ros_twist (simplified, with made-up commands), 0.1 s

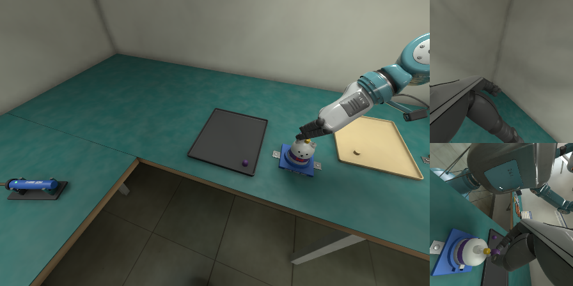R 533 -180 105, 34 33 -88, -66 75 3, 4, tips 15 33 124, 16 59 126, 7 45 63. L 530 153 432, 69 -45 -56, -57 -82 -4, 96, tips 15 12 123, 21 -106 124, 4 -106 125. Base. Camera 215 8 407, 66 7 -75, 10 -99 0

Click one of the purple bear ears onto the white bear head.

right_twist: {linear: {x: 0.000, y: -0.005, z: -0.026}, angular: {x: 0.00, y: 0.00, z: 0.00}}
right_gripper: {position: 0.000}
right_thumb: {thumb_x: 0.000, thumb_y: 0.000, thumb_z: 0.000}
right_index: {index_x: 0.000, index_y: 0.000, index_z: 0.000}
right_middle: {middle_x: 0.000, middle_y: 0.000, middle_z: 0.000}
left_twist: {linear: {x: 0.000, y: 0.000, z: 0.000}, angular: {x: 0.00, y: 0.00, z: 0.00}}
left_gripper: {position: 0.096}
left_thumb: {thumb_x: 0.000, thumb_y: 0.000, thumb_z: 0.000}
left_index: {index_x: 0.000, index_y: 0.000, index_z: 0.000}
left_middle: {middle_x: 0.000, middle_y: 0.000, middle_z: 0.000}
cmd_vel: {linear: {x: 0.000, y: 0.000}, angular: {z: 0.00}}
